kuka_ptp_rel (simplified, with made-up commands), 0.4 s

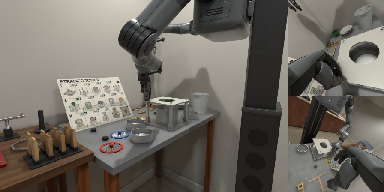R joints 67 58 -53 62 118 -102 -96, 599 -301 405, 0 0 -100, -47 88 0, 63, tips 17 7 124, 27 86 125, 6 86 125, -13 40 67. L joints 22 40 -63 113 29 -50 11, 430 6 157, 0 3 -100, -51 86 3, 22, tips 17 -27 123, 25 -65 125, 6 -65 123, -13 -40 61. Torso joints 853. Base. Camera -131 775 312, 60 -79 -15, -80 -61 0

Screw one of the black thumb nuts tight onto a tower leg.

R: PTP_REL {A1 -0.03, A2 0.12, A3 0.02, A4 0.32, A5 0.05, A6 0.08, A7 0.19}
R: GRIP(63.0)
L: PTP_REL {A1 20.64, A2 1.41, A3 -7.55, A4 -9.73, A5 49.79, A6 -3.01, A7 -58.04}
L: GRIP(7.2)
L: SET_ring({ring_x -0.1, ring_y -1.0, ring_z -3.3})
